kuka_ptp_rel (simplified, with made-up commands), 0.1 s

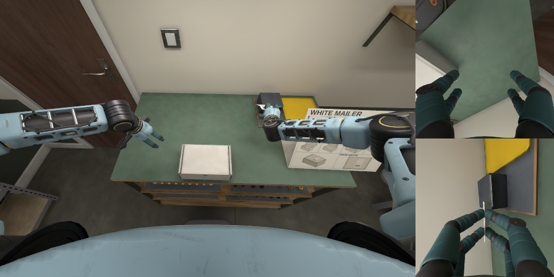R joints 77 40 -123 83 -3 -55 -57, 644 -304 1004, 86 -26 -43, -43 8 -90, 0, tips 18 -6 130, 19 5 130, -19 5 130, -19 -6 130. L joints 88 63 -112 118 59 -61 -61, 467 241 1040, 32 -1 -95, 57 80 19, 85, tips 19 51 132, 19 -51 131, -19 -51 131, -19 51 131. Torso joints 887. Base. Head 0 58. Camera 123 0 1572, 53 0 -85, 0 -100 0

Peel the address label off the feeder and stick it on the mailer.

R: PTP_REL {A1 -0.30, A2 -0.54, A3 0.35, A4 3.32, A5 0.76, A6 -3.57, A7 -0.73}
R: GRIP(0.6)
L: GRIP(85.6)
